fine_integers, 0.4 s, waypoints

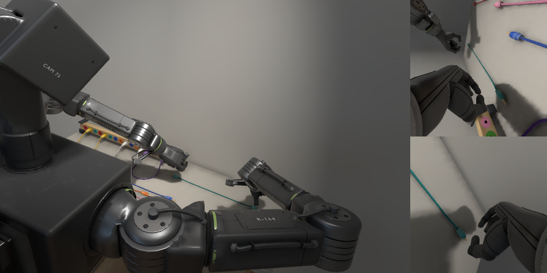R 547 -362 44, 1 -32 -95, 100 4 0, 10, tips 14 23 90, 14 56 92, 5 37 63, -8 34 55, -18 33 50. L 547 -47 53, 58 0 -81, 0 100 0, 0, tips 15 -32 90, 16 -47 91, 6 -37 62, -8 -34 55, -18 -33 50. Base. Camera -172 -333 647, 84 23 -50, 35 -92 16
54725,-36235,4362,20031,20791,-3340,1027,1422,2329,9050,1440,5551,9165,541,3680,6254,-833,3404,5538,-1783,3273,4975,54719,-4748,5336,2,25186,-15,0,1468,-3161,9047,1557,-4731,9147,558,-3660,6224,-793,-3409,5497,-1813,-3277,5005,0,0,0

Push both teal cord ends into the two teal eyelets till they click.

54950,-37042,4078,20463,20395,-3396,1020,1429,2333,9054,1419,5574,9146,539,3676,6206,-835,3407,5553,-1721,3282,4905,54916,-5205,5208,15,25087,2,38,1485,-3152,9068,1544,-4708,9166,555,-3665,6222,-795,-3422,5498,-1800,-3276,4953,10,-3,-1
